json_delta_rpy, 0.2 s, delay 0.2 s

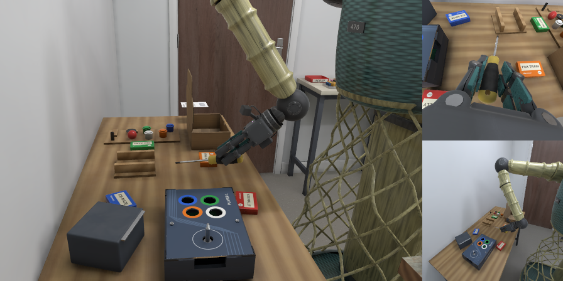R 534 -57 94, 68 -31 -67, -51 -85 -12, 32. Base. Camera 894 747 495, -33 -86 -38, -94 35 3

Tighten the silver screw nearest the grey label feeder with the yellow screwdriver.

{"arm": {"position": {"x": 17.8, "y": 16.9, "z": 36.4}, "rotation": {"roll": 10.2, "pitch": 3.6, "yaw": -4.0}, "grip": 0.00}}
